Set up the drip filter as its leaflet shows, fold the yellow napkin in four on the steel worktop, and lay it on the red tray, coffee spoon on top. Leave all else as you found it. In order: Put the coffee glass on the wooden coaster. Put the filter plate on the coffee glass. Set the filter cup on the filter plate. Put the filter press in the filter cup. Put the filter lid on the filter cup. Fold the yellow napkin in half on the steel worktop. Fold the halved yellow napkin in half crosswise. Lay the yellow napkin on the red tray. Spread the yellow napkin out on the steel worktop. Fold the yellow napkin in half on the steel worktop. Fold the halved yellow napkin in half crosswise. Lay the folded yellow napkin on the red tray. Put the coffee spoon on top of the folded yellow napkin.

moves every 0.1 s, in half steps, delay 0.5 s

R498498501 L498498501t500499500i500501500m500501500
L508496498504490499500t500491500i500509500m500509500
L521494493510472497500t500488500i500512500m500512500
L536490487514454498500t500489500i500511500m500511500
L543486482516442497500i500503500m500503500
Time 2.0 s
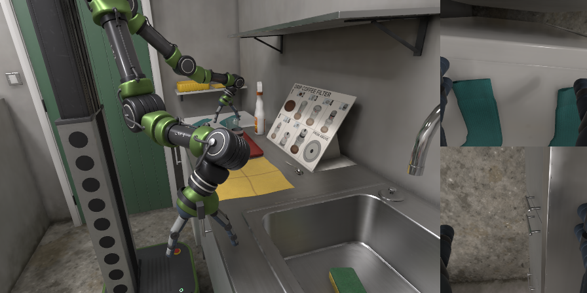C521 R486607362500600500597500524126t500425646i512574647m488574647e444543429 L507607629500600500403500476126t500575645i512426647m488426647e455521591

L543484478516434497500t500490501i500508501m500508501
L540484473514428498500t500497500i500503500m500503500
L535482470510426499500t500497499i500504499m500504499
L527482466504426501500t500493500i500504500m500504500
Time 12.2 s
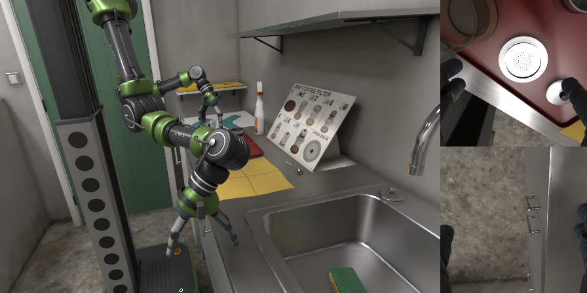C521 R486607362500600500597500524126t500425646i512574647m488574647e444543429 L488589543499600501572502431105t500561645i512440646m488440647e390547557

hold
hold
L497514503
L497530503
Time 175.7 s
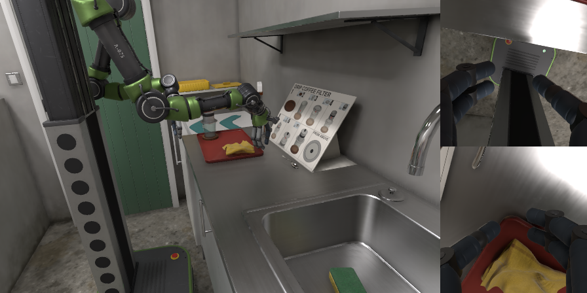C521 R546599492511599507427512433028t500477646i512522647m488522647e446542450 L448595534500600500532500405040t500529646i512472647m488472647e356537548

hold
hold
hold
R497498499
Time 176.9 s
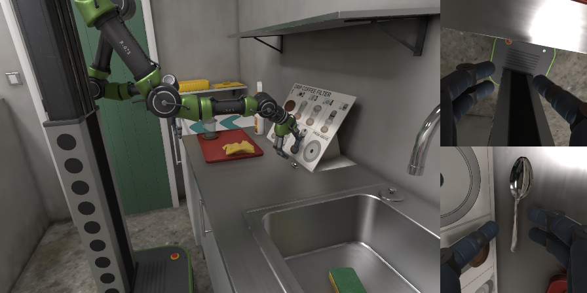C521 R565603478518598507409519464035t500473646i512525647m488525647e455538449 L448595534500600500532500405040t500529646i512472647m488472647e356537548

R496526500499500503500
R497522499
hold
hold
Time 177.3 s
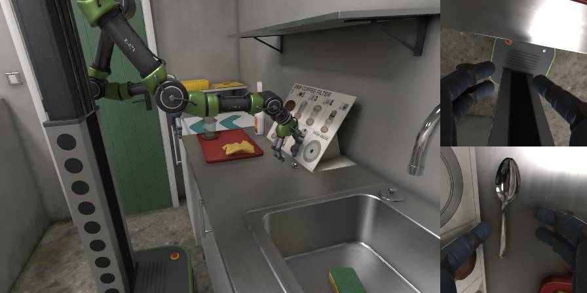C521 R563607477503600501407503463046t500468646i512530647m488531647e462535451 L448595534500600500532500405040t500529646i512472647m488472647e356537548

hold
hold
Rt500506500i500495500m500495500
R497500499500500500500
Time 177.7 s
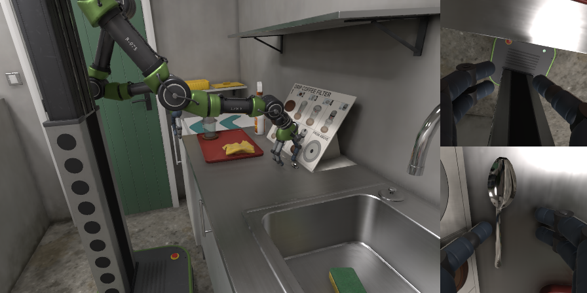C521 R562611477502600500407502463046t500468646i512531647m488531647e464534451 L448595534500600500532500405040t500529646i512472647m488472647e356537548

Rt500506500i500495500m500495500
R498500501499500503500t500506500i500495500m500495500
Rt500506500i500495500m500495500
Rt500506500i500495500m500495500
Rt500506500i500495500m500495500
Rt500506500i500495500m500495500
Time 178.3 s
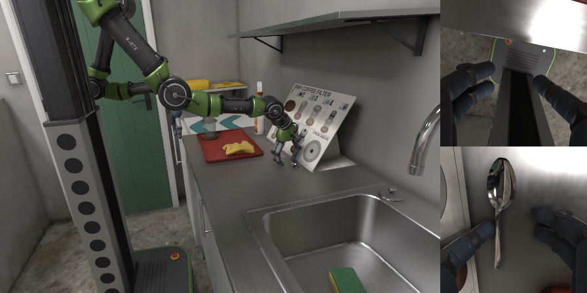C521 R562611477501600500407501463039t500472646i512528647m488528647e464534451 L448595534500600500532500405040t500529646i512472647m488472647e356537548

Rt500506500i500495500m500495500
R497500499499500503500t500506500i500495500m500495500
R497500499t500506500i500495500m500495500
Rt500506500i500495500m500495500
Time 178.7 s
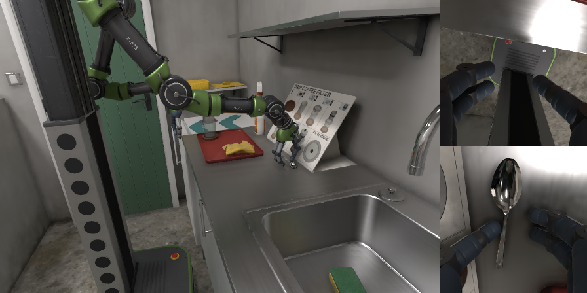C521 R562611477500600500407500463026t500479646i512523647m488522647e464533452 L448595534500600500532500405040t500529646i512472647m488472647e356537548

Rt500506500i500495500m500495500
Rt500506500i500495500m500495500
Rt500506500i500495500m500495500
Rt500501500i500497500m500498500
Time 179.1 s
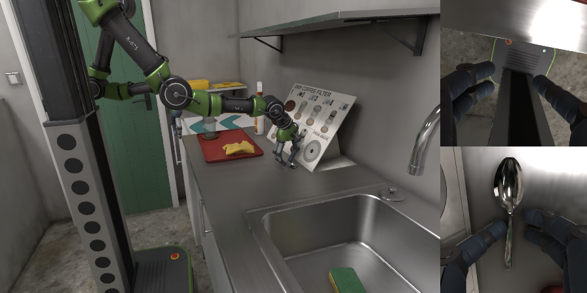C521 R562611477500600500407500463014t500485646i512517647m488516647e465533452 L448595534500600500532500405040t500529646i512472647m488472647e356537548

Rt500504498i500497499m500497499
Rt500505497i500497498m500497498
Rt500507497i500496498m500496498
hold
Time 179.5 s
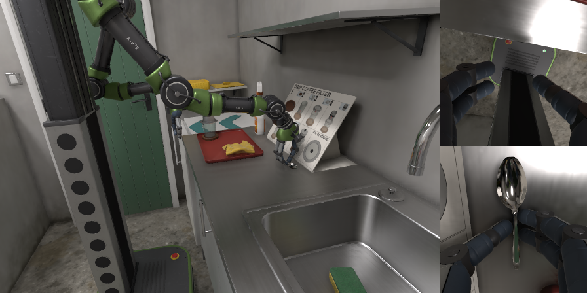C521 R563611477499600500407499463003t500491646i512512647m488511647e465533452 L448595534500600500532500405040t500529646i512472647m488472647e356537548

Ri500495499
hold
hold
R497496499
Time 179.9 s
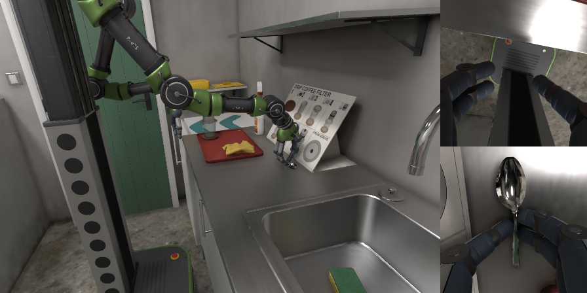C521 R562611477499600499407499463002t500492646i512511647m488511647e465533452 L448595534500600500532500405040t500529646i512472647m488472647e356537548

R497492499
R497484499
R497474499
R493464499
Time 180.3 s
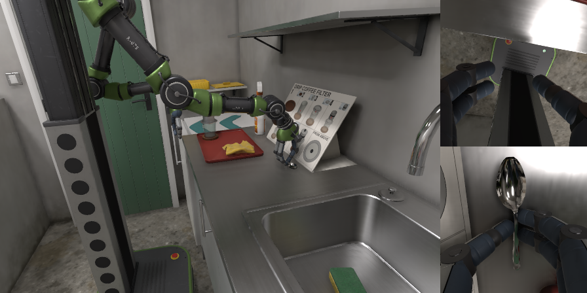C521 R562611477499600499407499463002t500492646i512511647m488511647e465533452 L448595534500600500532500405040t500529646i512472647m488472647e356537548

R491462499
R491470499
hold
hold
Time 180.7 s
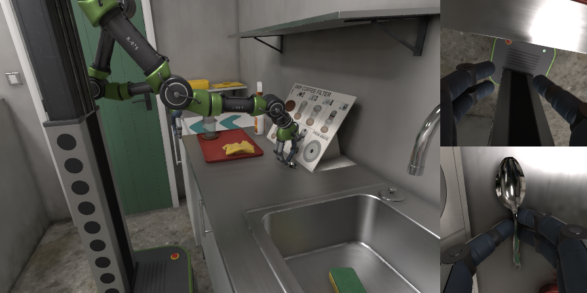C521 R562610477499600499407499463002t500492646i512511647m488511647e465533452 L448595534500600500532500405040t500529646i512472647m488472647e356537548

R498496501
hold
hold
hold
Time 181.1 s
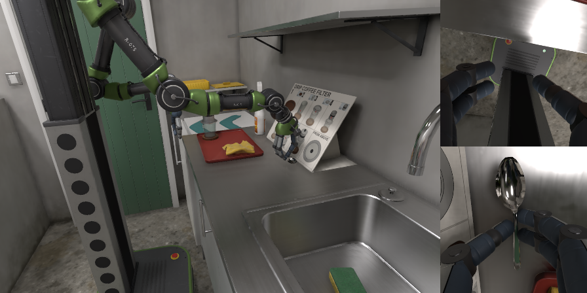C521 R561605477499600499407499463002t500492646i512511647m488511647e462535451 L448595534500600500532500405040t500529646i512472647m488472647e356537548

R485488506500496500500
R472480516500494500500
R454470530502490499500
R440466542500486500500
R433468552500474500500
R430474560500464500500
